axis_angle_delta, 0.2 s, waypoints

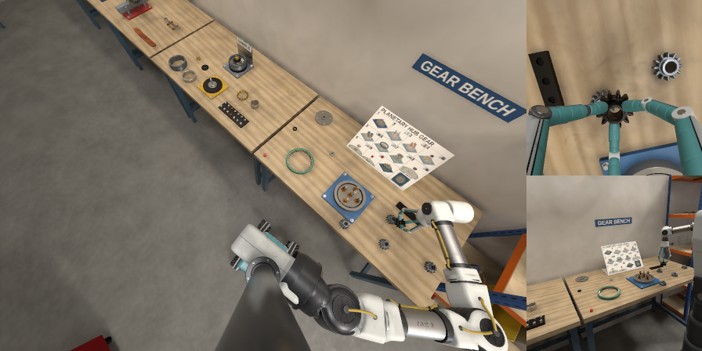R 556 -455 111, 0 0 -100, -61 79 0, 22, tips 0 -16 198, 15 9 199, -16 9 199. Base. Camera 22 21 1124, 29 22 -93, 60 -80 -1

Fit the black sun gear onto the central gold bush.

position: 0.1 7.3 1.6; rotation: 0.91 0.39 0.13 0.3; gripper: 0.7; thumb: 0.0 1.8 -0.6; index: -2.5 -1.3 -1.0; middle: 2.4 -1.5 -1.0
base: 0.0 0.0 0.0
